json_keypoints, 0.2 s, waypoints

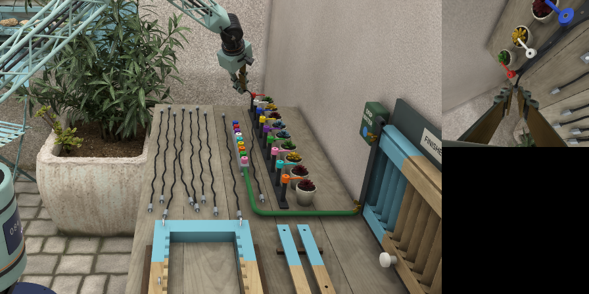R 908 651 122, 24 49 -84, -70 -50 -50, 14. Base. Camera 659 -1164 756, 9 89 -45, 100 -7 5
{"arm": {"points": [879.0, 591.9, 222.0, 919.7, 659.6, 130.1, 895.8, 642.6, 113.2]}, "base": [0.0, 0.0, 0.000]}

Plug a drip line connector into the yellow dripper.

{"arm": {"points": [869.9, 584.7, 256.7, 917.6, 640.2, 161.0, 908.2, 626.1, 150.3]}, "base": [-0.2, 0.0, 0.000]}
